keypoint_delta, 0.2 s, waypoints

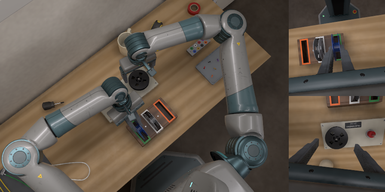R -20 1122 414, 0 100 0, -89 0 -46, 108. L -25 1140 198, 27 92 -30, -76 1 -65, 19. Base. Camera 1265, 0 96 27, 100 0 0

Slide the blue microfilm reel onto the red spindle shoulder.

R500500500 L482468493530505543498502521 B500500500
